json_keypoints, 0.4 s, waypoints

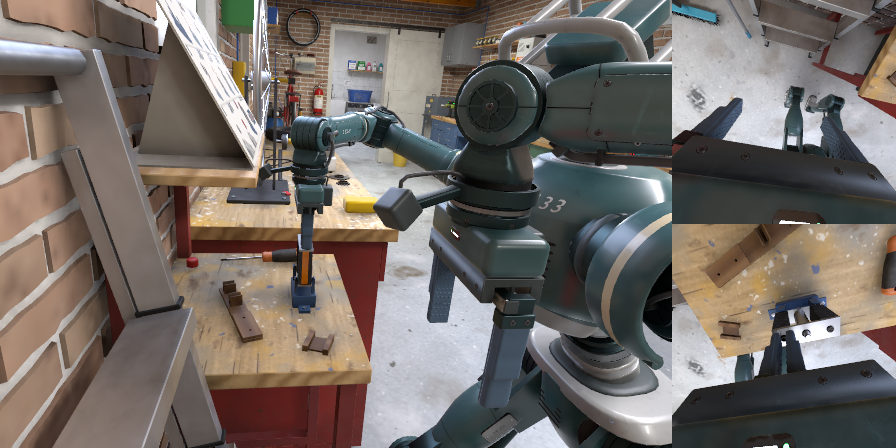R 426 -209 142, 0 0 -100, 1 -100 0, 8. L 320 266 227, 0 0 -100, 0 -100 0, 110. Base. Camera 491 575 444, -15 -94 -32, -99 13 6
{"right": {"points": [426.3, -209.1, 262.1, 425.9, -195.1, 142.2, 426.1, -223.0, 142.1]}, "left": {"points": [320.4, 266.2, 346.9, 320.4, 201.1, 226.9, 320.4, 331.1, 226.8]}, "base": [0.0, 0.0, 0.000]}

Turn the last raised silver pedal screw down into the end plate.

{"right": {"points": [426.5, -209.4, 262.3, 434.2, -203.3, 142.3, 418.0, -215.0, 142.3]}, "left": {"points": [320.2, 265.9, 346.9, 320.1, 200.9, 226.9, 320.2, 330.9, 226.9]}, "base": [-0.1, -0.1, 0.000]}
